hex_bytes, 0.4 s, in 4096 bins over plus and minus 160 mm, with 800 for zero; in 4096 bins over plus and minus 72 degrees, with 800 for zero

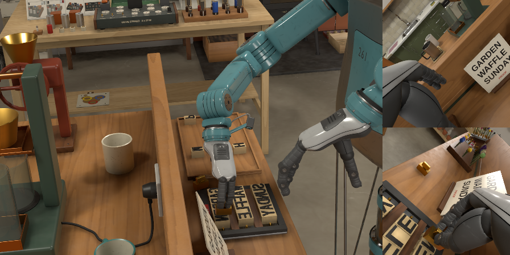R 37 775 1183, -5 100 0, 7 1 -100, 2, tips 15 39 124, 22 56 126, 3 56 126. L 186 541 867, 0 100 0, 100 0 2, 96, tips 15 12 123, 21 -106 124, 4 -106 125. Base. Camera 853, -2 44 90, 100 5 0

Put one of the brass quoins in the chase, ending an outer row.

7D58DE8417FB8047D4FFF800800800800800800800800800800800800800800800000800800800800800800800800800800800800
